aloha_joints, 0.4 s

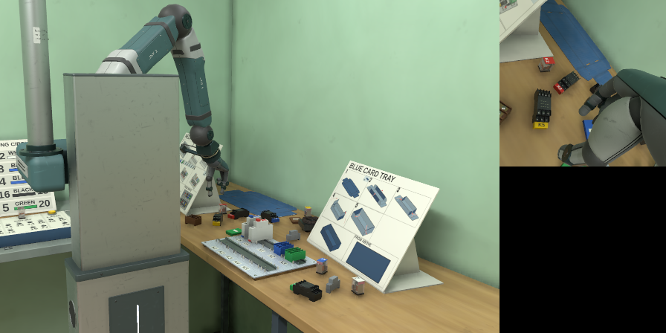R joints 65 46 120 -20 6, 289 -442 138, 4 6 -100, 35 -93 -5, 30, tips 15 16 124, 15 78 125, 6 44 74. Torso joints 792. Base. Camera -1226 362 556, 84 -52 -19, -52 -85 2
[1.130, 0.799, 2.095, -0.353, 0.099, 0.31, 0.015, 0.016, 0.124, 0.015, 0.078, 0.125, 0.006, 0.044, 0.074, 0.792, 0.000, 0.000, 0.000]

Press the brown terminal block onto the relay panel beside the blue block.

[0.959, 0.919, 1.976, -0.337, 0.243, 0.32, 0.015, 0.016, 0.124, 0.015, 0.078, 0.125, 0.006, 0.044, 0.074, 0.792, 0.000, 0.000, 0.000]
